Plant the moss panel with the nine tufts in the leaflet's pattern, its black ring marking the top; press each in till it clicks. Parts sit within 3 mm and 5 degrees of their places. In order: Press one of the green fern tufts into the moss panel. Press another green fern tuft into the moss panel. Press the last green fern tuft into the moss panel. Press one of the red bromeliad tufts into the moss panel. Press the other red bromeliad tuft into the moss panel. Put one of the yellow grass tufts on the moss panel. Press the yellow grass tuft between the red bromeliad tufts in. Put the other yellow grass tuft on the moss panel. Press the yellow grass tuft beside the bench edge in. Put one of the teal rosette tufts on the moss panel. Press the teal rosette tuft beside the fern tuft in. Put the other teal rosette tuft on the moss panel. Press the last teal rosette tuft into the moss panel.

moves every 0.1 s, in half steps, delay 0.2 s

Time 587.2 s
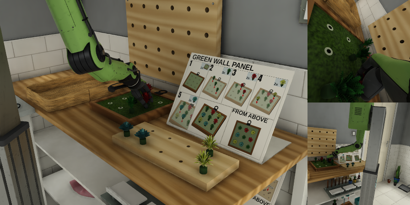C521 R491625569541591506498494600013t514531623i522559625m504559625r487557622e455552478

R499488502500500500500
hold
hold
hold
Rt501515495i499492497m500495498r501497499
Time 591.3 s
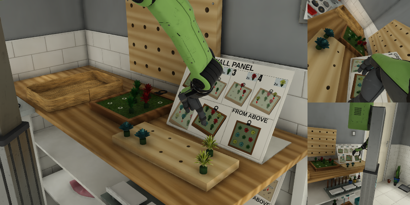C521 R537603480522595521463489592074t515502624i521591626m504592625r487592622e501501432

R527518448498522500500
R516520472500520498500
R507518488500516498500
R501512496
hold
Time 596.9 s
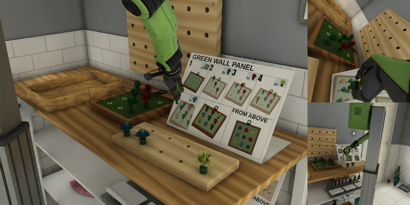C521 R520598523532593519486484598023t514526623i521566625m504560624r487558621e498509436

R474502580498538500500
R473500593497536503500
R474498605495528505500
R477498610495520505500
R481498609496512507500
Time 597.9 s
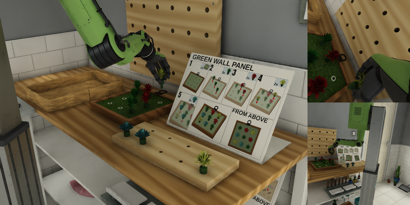C521 R508601575530595499531491595023t514526623i521566625m504560624r487558621e467547485

R498560511500494500500
R500544502
R500526498
hold
hold
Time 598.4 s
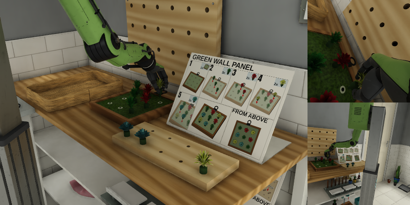C521 R507615582529596500527492596023t514526623i521566625m504560624r487558621e464546494

hold
R501500498500500500500
hold
hold
R502500500
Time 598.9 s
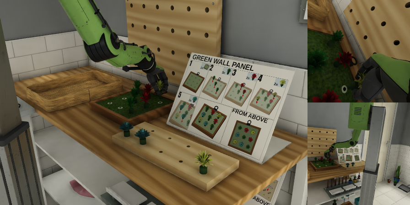C521 R507615582529596500527492596023t514526623i521566625m504560624r487558621e464546494

hold
R500500500
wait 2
R498506500
R496510501500500502500
R496510501
R498508500
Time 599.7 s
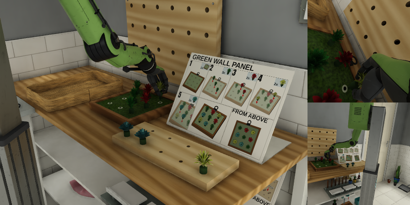C521 R506617582528596500527492596023t514526623i521566625m504560624r487558621e464546494

R500508500
R500510500
R500514500
R498520500502498500500
R498522500
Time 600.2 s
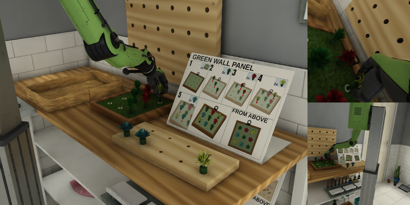C521 R506620582528596500527492596023t514526623i521566625m504560624r487558621e463546496

R498522500500498500500
R500512500
hold
R500500498
hold
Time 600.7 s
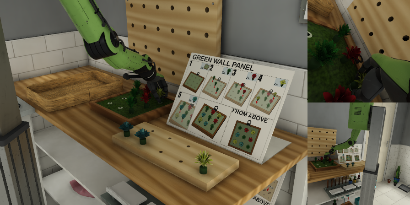C521 R506624582528596501525491596023t514526623i521566625m504560624r487558621e463545498

hold
hold
R498500500
hold
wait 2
Rt501507499i500495499m500497499
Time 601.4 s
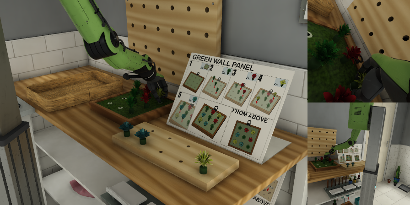C521 R506624582528596501525491596023t514526623i521566625m504560624r487558621e463545498

R498498500t501500500i500499500m500499500
Rt500499500i500501500m500502500r500502500
R500496500t500498500i500502500m500503500r500503500
Rt500497500i500503500m500504500r500505500
R500496500t500492500i500508500m500512500r500511500
R500496500t501485501i500516500m500520501r500523500
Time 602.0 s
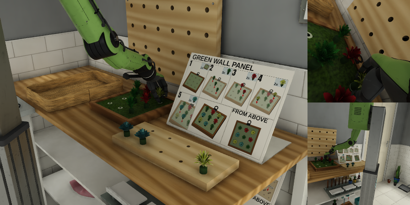C521 R506623582528596501525492596029t514522624i521569625m503563624r487561621e463546498

R500494500t501488501i500513500
R500492500t501495500
R500488500r500504500
R498484499500502500500t500501500
R497482497
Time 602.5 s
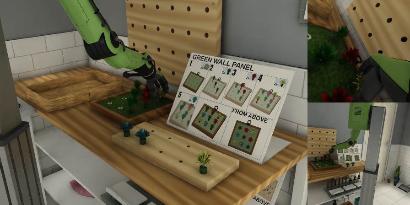C521 R506622582528596501526492596059t515509624i521584625m503583625r487584621e463546497

R498478499m501501500
R496480499
R498488499
hold
hold
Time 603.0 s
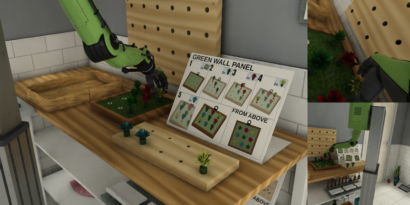C521 R505617582528596501526492596059t515510624i521584625m504584625r487584621e463547493

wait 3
R499498502
hold
hold
R500500500
hold
Rt500504500i500496500m500496500r500496500
R500496500t500505500i500495500m500495500r500495500
R500490500t500505500i500495500m500495500r500495500
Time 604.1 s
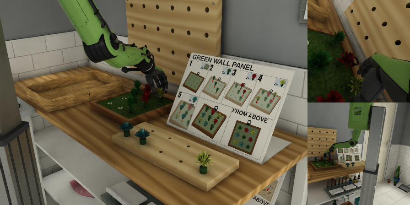C521 R505616582528596501526492596058t515511624i521583625m504583625r487584621e463547493

R501490498t500504500i500495500m500495500r500495500
R501490498500502500500t500504500i500495500m500495500r500495500
R502492500t500504500i500495500m500495500r500495500
R500494500t500504500i500495500m500495500r500495500
R500496500t500504500i500496500m500495500r500495500
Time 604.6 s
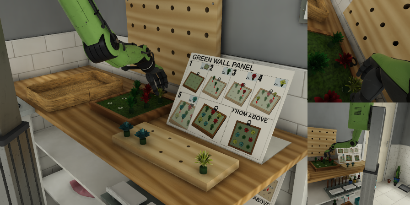C521 R506614582528596500527492596042t515518624i521575625m504575625r487575621e464547492

R500496500t500504500i500496500m500495500r500495500
Rt500504500i500496500m500495500r500495500
Rt500505500i500496500m500495500r500495500
Rt500501500i500498500m500495500r500495500
R500502498t500506499i500497499m500498499r500496500
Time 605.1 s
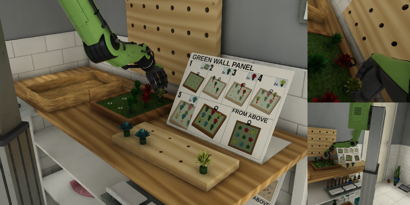C521 R506613582528596500527492596032t515522625i521569625m504568626r487567621e464547492

R499510496t501508498i500497499
R500520492t501510498i500496499m500497498r500497500
R500530490
R501540485498498500500t501508499m500495499
R501540487
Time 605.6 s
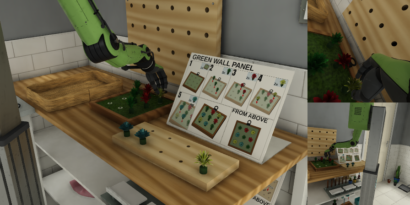C521 R506614582529596502527490596030t514524624i521569625m504569625r487562621e464547492

R501536487
R502522493495502503500i500494499
R501506498
R502496500
R500490502496502501500
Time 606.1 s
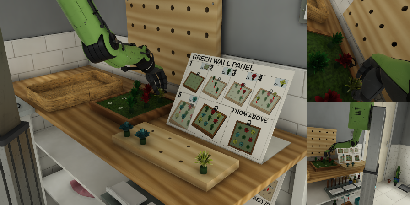C521 R505614582529596502527490596030t514524624i521569625m504569626r487561621e464547492

R500490502
Rt500507498m500497499
Rt500507499
Rm500498500r500499500
Rt500504499m500499500
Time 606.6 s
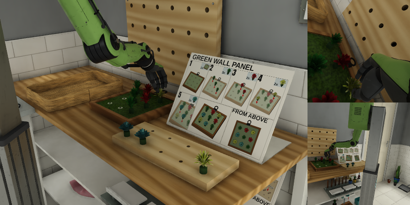C521 R506612582528596500527492596024t515527624i521566625m504565625r487561621e464547492

R500496500t500501499i500499500r500500501
R500490500t500499500i500501500m500501500r500502500
R501474496502502500500t500497500i500503500m500503500r500503500
R500462484502504500500t500494500i500507500m500508500r500508500
R501462452501504498500t500486501i500514501m500515500r500517500
R503470419501502496500t500479501i500521501m500519501r500524500
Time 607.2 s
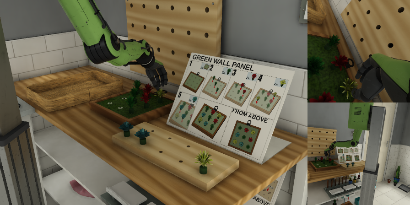C521 R506607581529596500529491595030t515525624i521569625m504569625r487565622e465547488

R504484398505498495500t500482500i500518500m500518500r500518500
R507496389507494494500r500513500
R510502389506488492500
R515502390504482493500t500498500
R517502391504476493500
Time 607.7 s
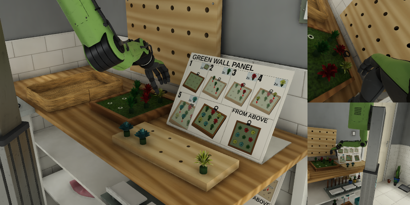C521 R508603554534594506524485596073t515503624i521591625m504591625r487591622e472543458

R518502395505470495500
R520502405503466497500
R520502413502464500500
R521502417500462500500
R521502417499462502500
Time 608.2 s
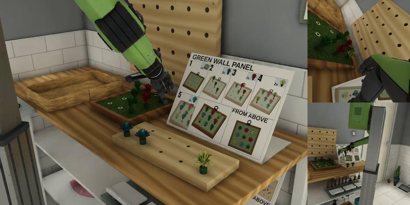C521 R512603530535592518499481598075t515502624i521591625m504591625r487591622e485527438

R525502414497462503500
R528500409495464503500
R530500402495466503500
R529500396495468503500
R530500394494474501500
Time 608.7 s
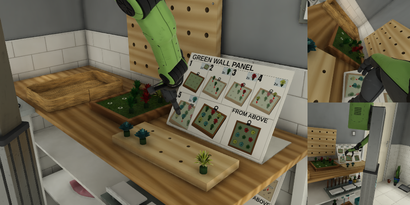C521 R519604504524593527463483591075t515502624i521591625m504591625r487591622e498504432

R531498396494482501500
R529498396496490501500
R528498395496496501500
R528498395496502501500
R528498395496508499500
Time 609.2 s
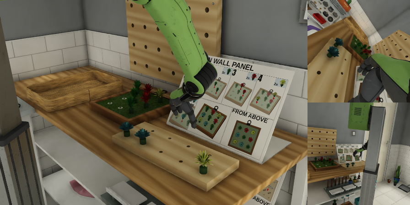C521 R527604475518595526450486585075t515502624i521591625m504591625r487591622e499499429

R529500396494512499500
R526502401494516499500
R520512421496522499500
R516518445498524499500
R509520469500520498500
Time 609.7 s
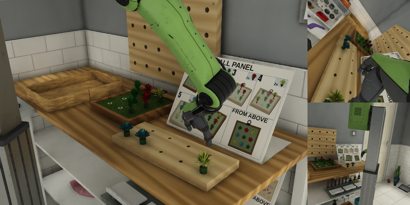C521 R534604449521596520461489591075t515502624i521591625m504591625r487591622e494504425

R503518487500516498500
R499512496500510500500
hold
hold
R500500502
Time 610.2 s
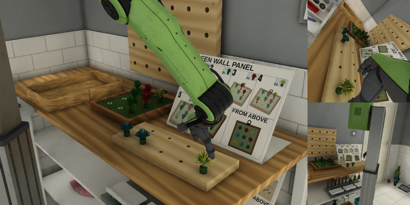C521 R535608444524596517472489595075t515502624i521591625m504591625r487591622e490509425

R500502502t500505500i500495500m500496500r500497500
R499514502500508498500t500506500i500494500m500495500r500496500
R499530502500518500500t500506500i500494500m500495500
R499544502500528500500t500505500i500494500m500495500r500496500
R499552502500532500500t500505500i500494500m500495500r500496500
R499550502500530500500t500505500i500495500m500495500r500496500
R500542502500526498500t500504500i500495500m500495500r500495500
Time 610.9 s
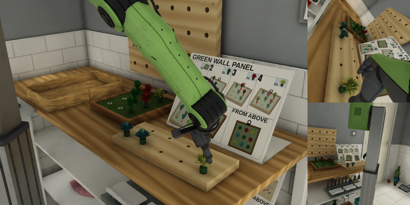C521 R535615444526596514487489599060t515509624i521583625m504585625r487586622e486517427

R500532502498518499500t500504500i500495500m500495500r500495500
R500522502498514500500t500504500i500501500m500495500r500495500
R500510500t500504500m500495500r500495500
R500504500t500504500m500495500r500495500
Rt500504500m500495500r500494500
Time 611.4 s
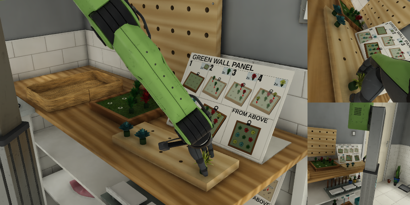C521 R535625445528596508506490599047t515516624i521578625m504577625r487579622e482524431

Rt500504500m500495500r500494500
Rt500504500m500495500r500494500
Rt500504500m500495500r500494500
Rt500504500m500495500r500494500
Rt500504500m500495500r500494500
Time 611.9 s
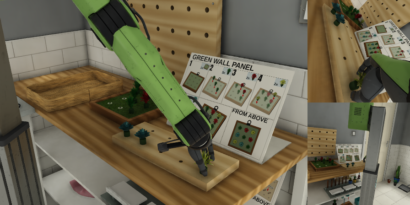C521 R535625445528596508506490599038t515522624i521580625m504569625r487570622e482524431

Rt500504500m500495500r500494500
Rt499500500i500499500m500499500r500502499
Rt500505499i500496500m500498499
Rt500511497i500493500m500497498
Rt501515496i500492499m500495498
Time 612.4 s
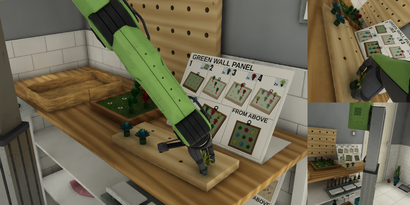C521 R535625445528596508506490599033t515524624i521580625m504565626r487564621e482524431

Rt501511497
Rt500510498i500494499m501491497r500498500
Rt500510498
hold
hold
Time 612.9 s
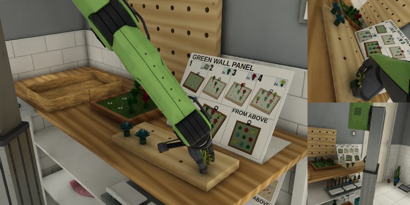C521 R535625445528596508506490599024t516530623i521573625m504565625r487566621e482524431

R500484500500490500500
R500466498500480500500
R501450498500472500500
R500442500500466500500
R499438502502464500500t500512497
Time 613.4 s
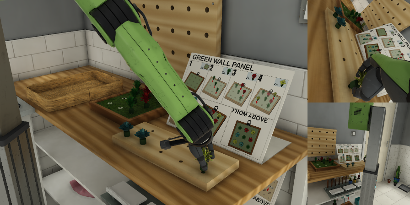C521 R535620444527596510496490599024t516530623i521573625m504565625r487565621e485518427

R497438503502464501500
R492440510502462501500
R488446519503462503500m500491497
R479456534503464503500
R471468550505464503500
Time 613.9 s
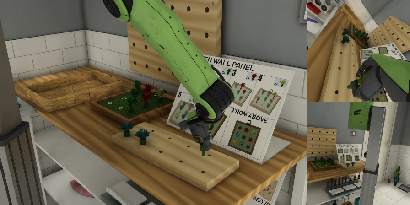C521 R534604446521596520463489592024t515530623i521573625m504565625r487565621e494503425

R457480570507468502500
R446490585507472502500
R444496592507476502500
R442500592504480501500
R442500592504486501500
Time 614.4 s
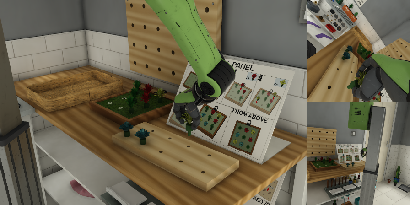C521 R524598464512595530437484576024t515530623i521573624m504564625r487565621e501494428

R442500592504492501500
R442498594506498499500
R438498593503504497500
R438500593503514495500
R437500591503522495500
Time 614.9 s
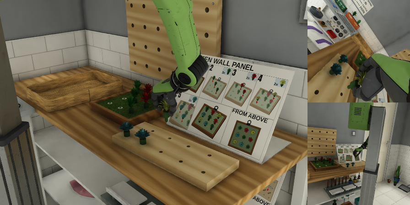C521 R508598490510593535431481570024t515530623i521573624m504564625r487565621e504493432

R441500582503530495500
R450498574501536496500
R456498564501538496500
R460500557501538496500
R464500556501538498500
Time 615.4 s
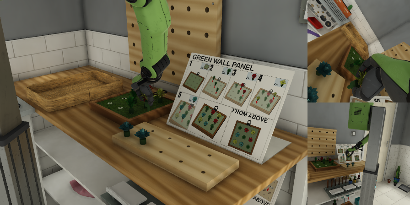C521 R493598512523592531451483585024t515530623i521573624m504564625r487565621e494505427

R463500558502538500500
R457500568500536500500
R452500581498534500500
R446500591497528503500
R445500595497520505500
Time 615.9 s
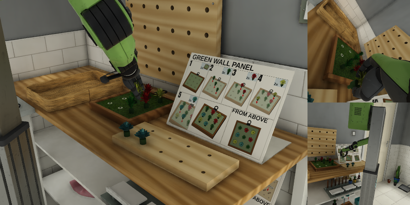C521 R483598529534592522483483597024t515530623i521573624m504564625r487565621e469531429

R445500595495510505500
R445498595495504505500
R443498596497498505500
R440500594497494505500
R440500594495490505500
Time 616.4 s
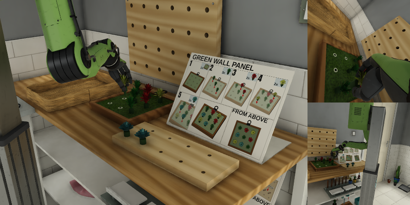C521 R469598555532594514496487599024t515530623i521573624m504564625r487565621e444551454

R442502594495488505500t501511498
R446516591497486503500
R450534582497486503500
R462554556497490503500
R478564530
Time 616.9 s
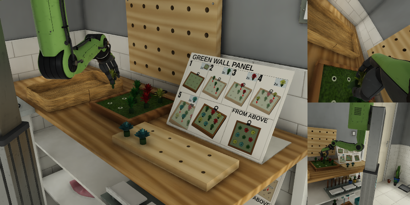C521 R454601580527595513486491599024t516530623i521573625m504564625r487565621e432554481

R490560511500498500500
R497544503
R498524499
hold
hold
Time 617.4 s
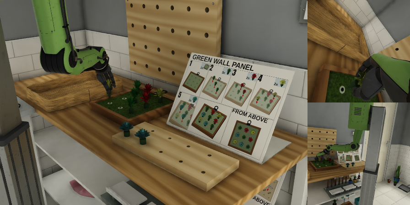C521 R450615586526596512483492598024t516530624i521573625m504564625r487565621e432553487

R500500500
R500502500
R501508498505504503500
R503516495507508504500
R502518493
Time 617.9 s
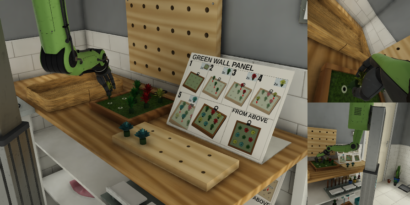C521 R450616586526596513484491598024t516530624i521573625m504564625r487565621e432553486

R501516498
R500518500502500500500
R500520502
R500522500
R500520500
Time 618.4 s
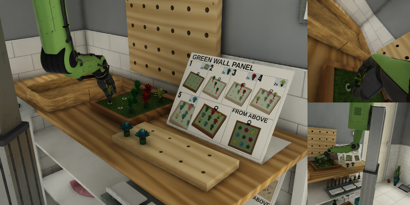C521 R450620585525596515486488598024t516530624i521573625m504564625r487565621e432553486

R500512500
R500504500
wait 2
R500498500t500508498i500497500m500493498
R500496500t500503499i500499500m500497499
Rt500499500i500501500m500501500r500501500
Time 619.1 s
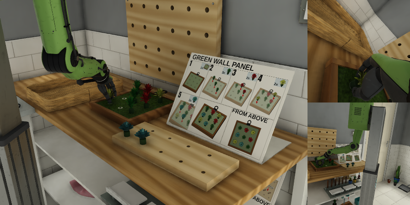C521 R450624585525596515486488598024t516530624i521573625m504564625r487565621e432553487

R500498500t500498500i500502500m500502500r500503500
R500496500t500497500i500503500m500503500r500504500
R500494500t500496500i500504500m500504500r500505500
R500490500t500486501i500512501m500516500r500513500
R498484500t500485501m500516500r500514501
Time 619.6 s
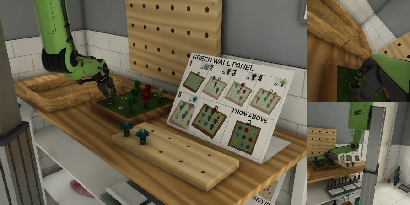C521 R450623585525596515486488598030t516527624i521575625m504567625r487568621e432553487

R496474499i500506500r500512500
R494466499i500499500
R496476499t500498500
hold
hold
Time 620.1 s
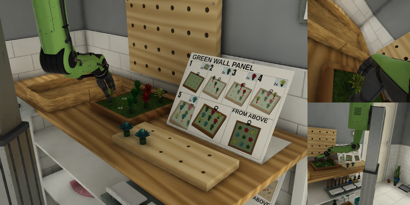C521 R449617585525596516486488598059t515511625i521585626m504584625r487584621e431554485

hold
R500496500t500504500i500497500m500496500r500496500
R498490500500500500500t500505500i500496500m500495500r500495500
R498490500i500495500m500495500r500495500
R500492500t500504500i500495500m500495500r500495500
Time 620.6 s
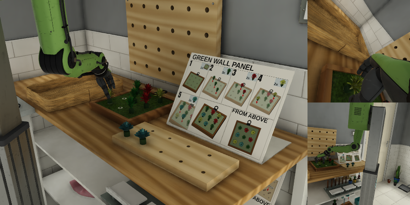C521 R449616585525596515486488598058t515511625i521584626m504583625r487584621e431554485

R500492500t500504500i500495500m500495500r500495500
R500494500i500494500m500495500r500495500
R500496500t499504500i500494500m500495500r500495500
R500496500t499504500i500494500m500495500r500495500
Rt500505500i500494500m500495500r500495500
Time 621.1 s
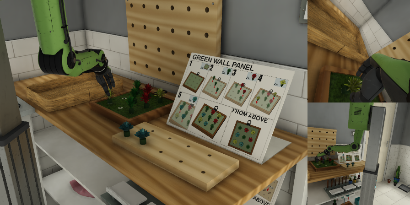C521 R449614585525596515486488598042t516518625i521574626m504574625r487575621e431554484

R500498500t500505500i500494500m500495500r500495500
Rt500502500i500494500m500495500r500495500
R498502500t500500499i500499500m500495500r500495500
R499510496i500500499m500494499r500496500
R498520492t501511498i499493498m500499499r500494500
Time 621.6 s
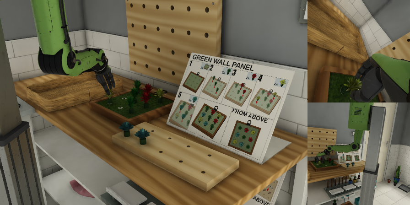C521 R449613585525596515486488598032t515522625i521568626m504567626r487567621e431554484

R497532488
R499538486m501498499
R499538488
R500534490
R501520494
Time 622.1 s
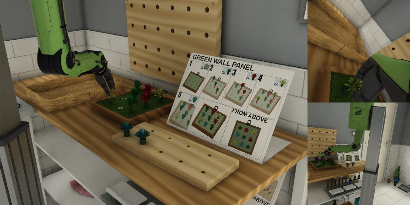C521 R449614585525595518486485598032t513523624i521569626m503569626r487560621e431554484

R500506498
R500496502
R501490504
R500490502t501509499
R500492502
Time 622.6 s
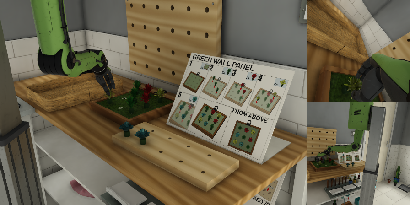C521 R449614585525596515486488598031t514523624i521568626m504568626r487560621e431554484

hold
hold
R500496502t500505499i500496499m500498500
R500490502t500502500i500499500m500499500
R500480500t500499500i500502500m500502500r500501500
